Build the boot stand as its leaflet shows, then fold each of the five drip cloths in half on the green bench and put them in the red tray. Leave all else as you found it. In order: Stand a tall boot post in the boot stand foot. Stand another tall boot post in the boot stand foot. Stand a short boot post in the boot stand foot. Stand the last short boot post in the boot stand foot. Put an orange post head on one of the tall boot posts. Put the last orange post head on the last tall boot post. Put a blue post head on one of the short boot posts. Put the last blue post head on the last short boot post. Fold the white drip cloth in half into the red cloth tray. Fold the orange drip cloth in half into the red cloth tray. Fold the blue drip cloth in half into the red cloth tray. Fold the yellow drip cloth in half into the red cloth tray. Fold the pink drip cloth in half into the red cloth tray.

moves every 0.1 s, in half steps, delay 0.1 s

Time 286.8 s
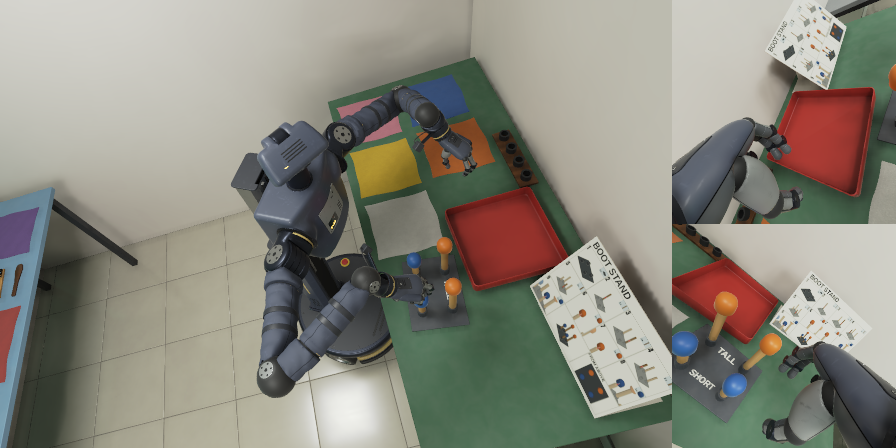C557 R492798362499600500598501517062t515508624i524585625m506585625r490541566l478539560e411758302 L540799466500600500415500553044t515483624i523424625m506423625r490460566l478461559e501791548

B500500445
R497500497500502500500 L498498495 B500500436
R497500497 B500500431
B500500433
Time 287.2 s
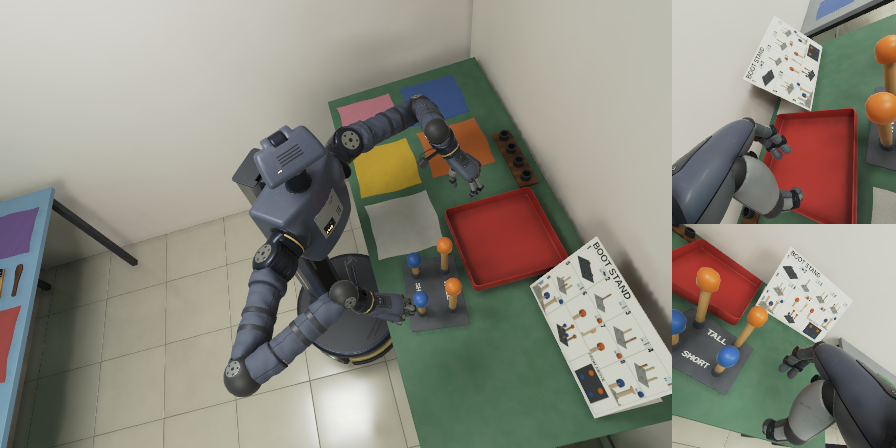C557 R477798349499600500600501500062t515508624i524585625m506585625r490541566l478539560e390758304 L541799444500600500426500567044t515483624i523424625m506423625r490460566l478461559e516792533

L500500500 B500500439
B500500450
R501500503 L501500503 B500500464
B500500481
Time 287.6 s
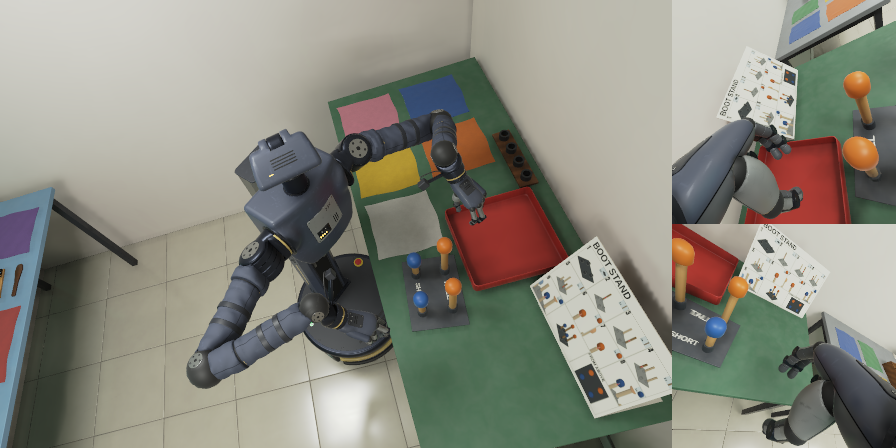C557 R461798339499600500599501484062t515508624i524585625m506585625r490541566l478539560e365758310 L540799423500600500437500578044t515483624i523424625m506423625r490460566l478461559e530792512

R503498503 B497500495
L502500505 B489500501
R501498503 B477500501
B466500500
